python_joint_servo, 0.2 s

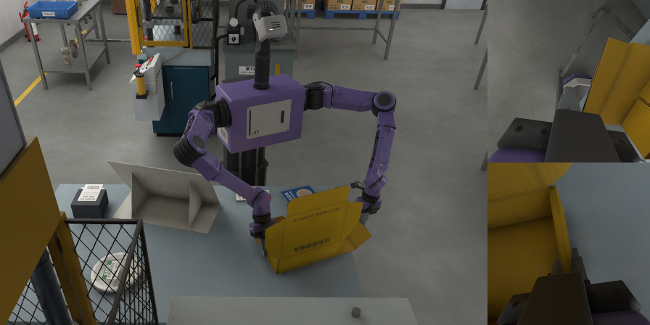R joints 101 34 40 114 -120 -56 121, 484 -164 845, 44 -1 -90, -3 -100 0, 14. L joints 99 51 48 97 -66 -60 54, 483 272 846, -1 -10 -100, -3 -99 10, 0. Torso joints 820. Base. Camera 1502 -722 2047, -75 34 -56, 40 92 1
right.servo_j([1.771, 0.595, 0.704, 1.988, -2.101, -0.984, 2.103])
right.gripper.move(0.014)
left.servo_j([1.725, 0.892, 0.834, 1.698, -1.161, -1.044, 0.951])
left.gripper.move(0.000)
torso.move(0.820)
base.move(0.000, 0.000, 0.000)

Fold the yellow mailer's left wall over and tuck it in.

right.servo_j([1.748, 0.591, 0.705, 1.973, -2.141, -0.983, 2.126])
right.gripper.move(0.012)
left.servo_j([1.721, 0.885, 0.838, 1.686, -1.152, -1.046, 0.943])
